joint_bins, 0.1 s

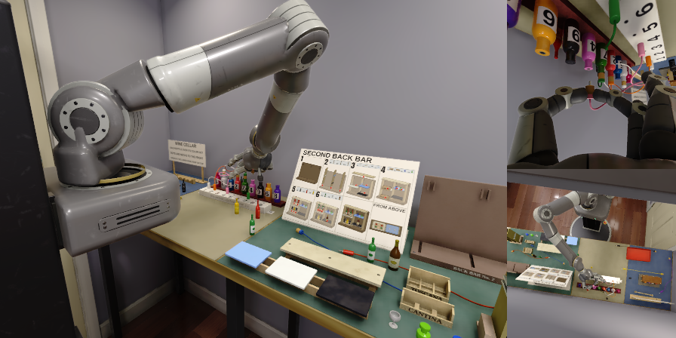R joints 39 63 56 110 -8 -3 -146, 699 213 997, 49 63 -61, -77 64 5, 8, tips 0 -19 158, 30 95 176, 0 12 161, -30 95 176. Torso joints 861. Base. Camera -106 -501 1275, 73 64 -25, 66 -75 1

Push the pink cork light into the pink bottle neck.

125 131 126 125 127 127 128 0 128 128 128 128 128 128 128 128 128 128 128 128 128 128 128 128
